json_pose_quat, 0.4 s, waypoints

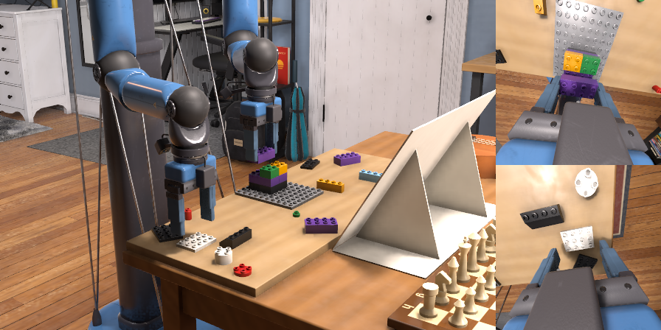R 374 -315 65, 0 0 -100, 3 -100 0, 76. L 299 0 111, 0 0 -100, -1 -100 0, 63. Base. Camera 1198 -1174 561, -59 74 -31, 78 62 -1
{"right": {"position": [0.374, -0.315, 0.065], "rotation": [0.000, 1.000, 0.014, -0.001], "gripper": 0.076}, "left": {"position": [0.299, 0.000, 0.111], "rotation": [0.001, 1.000, -0.003, 0.001], "gripper": 0.063}, "base": [0.000, 0.000, 0.000]}

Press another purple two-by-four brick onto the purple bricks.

{"right": {"position": [0.374, -0.314, 0.065]}, "left": {"position": [0.300, 0.000, 0.092], "rotation": [0.002, 1.000, -0.002, 0.001], "gripper": 0.053}}
